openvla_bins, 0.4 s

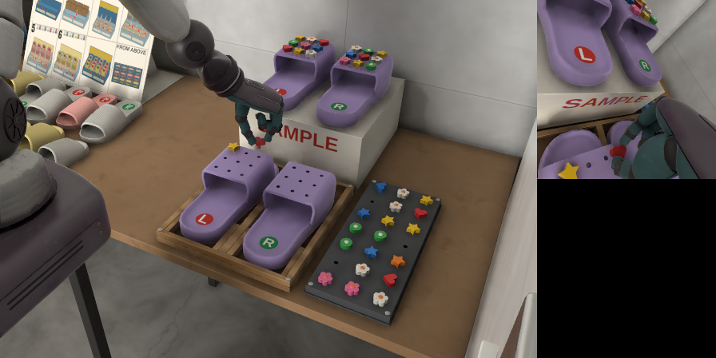R -14 -80 1021, 3 80 60, 95 -21 23, 8, tips 15 29 124, 15 60 126, 6 44 69, -10 41 61, -22 40 55. Base. Camera 656, 0 -80 -59

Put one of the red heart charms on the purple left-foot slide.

128 128 129 128 128 128 0 129 128 128 128 128 128 128 128 128 128 129 127 128 128 128 128 128 128
